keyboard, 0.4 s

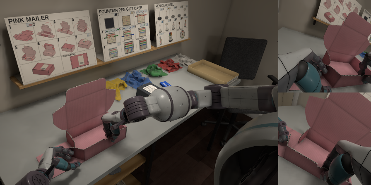R -57 709 746, 0 100 2, -68 -1 73, 0, tips 20 47 152, 28 63 154, 5 64 155. L -198 725 621, 60 57 56, 68 0 -74, 40, tips 21 -27 153, 30 -87 154, 6 -88 154. Base. Camera 763, 5 52 85, 100 -10 0

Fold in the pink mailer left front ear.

L> d43 w37 index 0 -1 1
